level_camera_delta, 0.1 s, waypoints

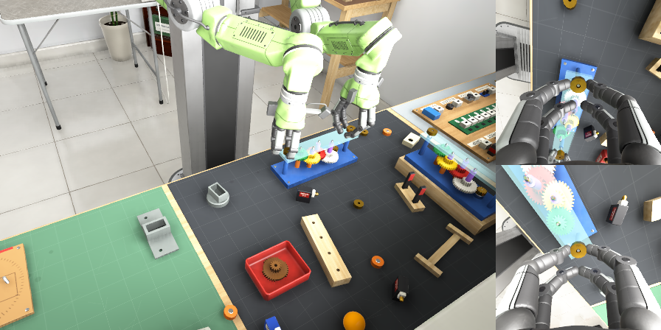R 118 589 685, -5 100 0, 1 0 -100, 19, tips 18 -17 146, 18 18 146, -18 6 142, -18 -6 142. L 305 588 777, -4 100 -4, 66 0 -75, 20, tips 19 17 147, 18 -19 147, -18 -10 144, -18 11 144. Base. Camera 688, 4 69 73, 100 -6 0

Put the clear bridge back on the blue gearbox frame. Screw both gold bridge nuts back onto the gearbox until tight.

R503500508500559500485t500511496i500483493m500494497r500505497 L495500508500558500485t500490497i501511496m500507497r500493497 B500500500
